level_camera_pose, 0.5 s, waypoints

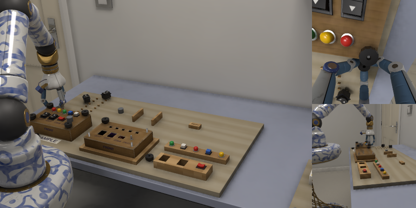R -425 717 1494, 1 100 0, -66 1 76, 20, tips 0 -18 146, 16 9 146, -15 9 146. Base. Camera 766, -3 44 90, 100 7 0
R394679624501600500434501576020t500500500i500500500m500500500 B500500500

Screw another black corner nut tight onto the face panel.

R396663619501600500426501567005t500508497i492495496m509494495
